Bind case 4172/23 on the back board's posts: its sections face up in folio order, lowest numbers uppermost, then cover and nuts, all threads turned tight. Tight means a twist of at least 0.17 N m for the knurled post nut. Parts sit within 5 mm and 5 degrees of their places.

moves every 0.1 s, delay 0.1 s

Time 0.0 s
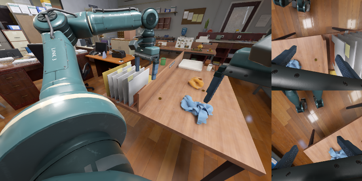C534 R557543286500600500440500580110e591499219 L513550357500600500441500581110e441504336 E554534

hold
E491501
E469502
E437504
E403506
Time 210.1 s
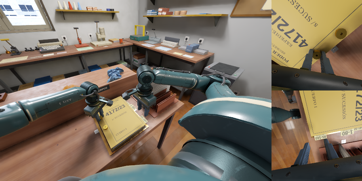C538 R509600329500600500439500579040e584559331 L448621333501600500449500414021e415548269 E465538

L500500500500521501500
L500500500500519501500
L500500500500519501500
L500500500500519501500
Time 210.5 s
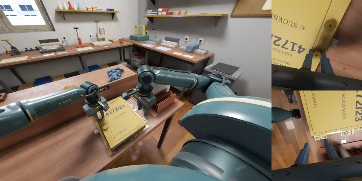C538 R509600329500600500439500579040e584559331 L448621333501600500425500434021e415549269 E465538

L500500500500519501500
L500500500500519501500
L500500500500519501500
L500500500500493500500
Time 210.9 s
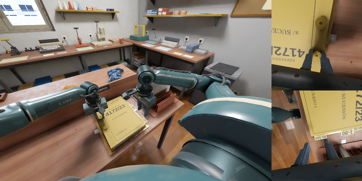C538 R509600329500600500439500579040e584559331 L448621333501600500410501456021e415549269 E465538

hold
hold
hold
hold
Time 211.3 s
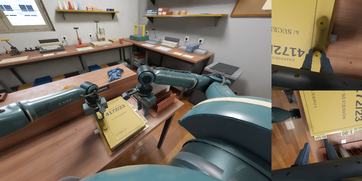C538 R509600329500600500439500579040e584559331 L448621333501600500415501448021e415549269 E465538

L500500500500515500500
L500500500500527500500
L500500500500521500500
hold
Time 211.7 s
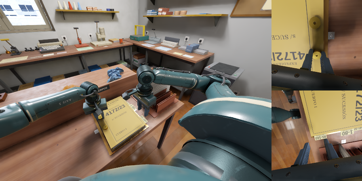C538 R509600329500600500439500579040e584559331 L448621333501600500404501471021e415549269 E465538

L500500500500502500500
hold
hold
L500500500500514500500
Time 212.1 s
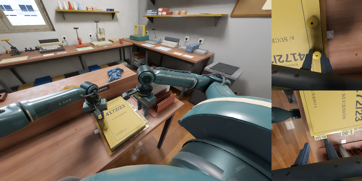C538 R509600329500600500439500579040e584559331 L448621333501600500404501472021e415549269 E465538

L500500500500528500500
L500500500500535500500
L500500500500533500511
L500500500500522500500
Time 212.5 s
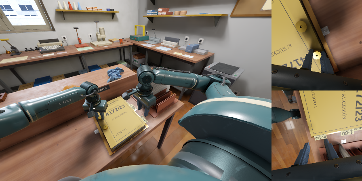C538 R509600329500600500439500579040e584559331 L448621333501600500401501515022e415549269 E465538

hold
hold
L500500500500496500500
L500500500500478500500
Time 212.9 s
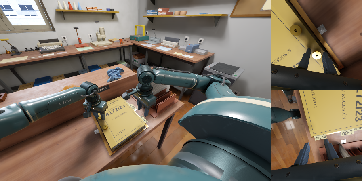C538 R509600329500600500439500579040e584559331 L448621333501600500402501520032e415549269 E465538

L500500500500458500500
L500500500500446500500
L500500500500444500500
L500500500500444500500
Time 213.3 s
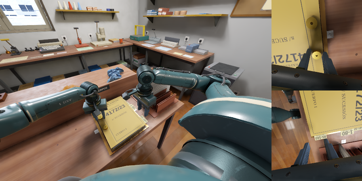C538 R509600329500600500439500579040e584559331 L448621333501600500417501444032e415549269 E465538

L500500500500444500500
L500500500500444500500
L500500500500444500500
L500500500500444500500
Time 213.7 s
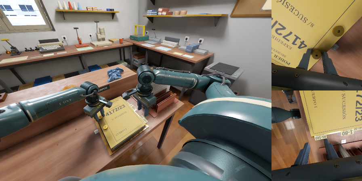C538 R509600329500600500439500579040e584559331 L448621333501600499472500404032e415549269 E465538

L500500500500444500500e501497501
L500500500500444500500
L500500500501443500500
L500500500501444500500
